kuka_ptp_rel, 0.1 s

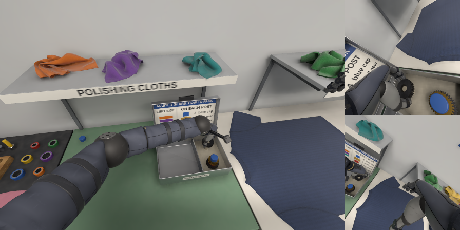R joints 29 89 7 114 89 -90 23, 429 -435 448, 0 0 -100, 100 0 0, 96, tips 15 -12 123, 21 106 124, 4 106 125, -13 107 122, -28 104 102. L joints 66 -6 -88 58 44 -50 40, 588 -175 81, 0 0 -100, -81 59 0, 50, tips 14 -13 124, 24 -78 125, 6 -79 126, -10 -43 56, -22 -41 51. Torso joints 762. Head 0 43. Camera 134 0 678, 73 0 -68, 0 -100 0

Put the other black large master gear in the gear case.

R: PTP_REL {A1 -0.02, A2 0.06, A3 -0.05, A4 -0.02, A5 0.04, A6 0.08, A7 -0.01}
L: PTP_REL {A1 -0.30, A2 -0.22, A3 -0.06, A4 -0.75, A5 -0.04, A6 0.51, A7 -0.32}
L: GRIP(35.0)
